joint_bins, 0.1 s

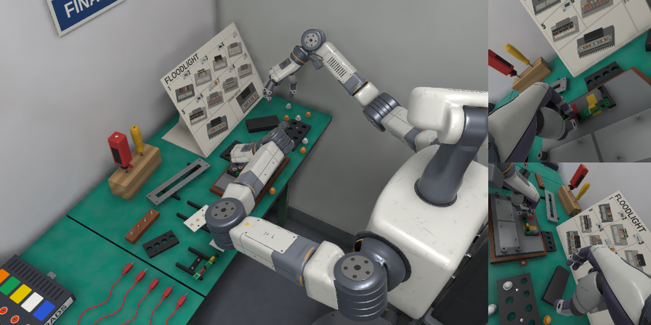R joints 62 35 -22 64 70 -94 -45, 666 -325 170, 0 0 -100, 58 82 0, 65, tips 15 7 124, 23 87 126, 6 87 125, -10 40 66, -22 39 60. L joints 74 5 -87 82 31 -90 93, 611 -62 51, 11 0 -99, -96 -26 -10, 0, tips 16 -39 124, 17 -55 126, 7 -45 63, -10 -43 56, -22 -42 51. Torso joints 619. Base. Camera -15 653 1068, 45 -52 -72, -75 -66 0

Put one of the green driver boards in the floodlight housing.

128 128 128 128 128 128 128 174 128 128 128 128 128 128 128 128 128 128 128 128 128 128 128 128 128 128 128 128 128 128 0 129 130 128 128 126 127 128 128 128 128 128 128 128 128 128 128 128 128 128
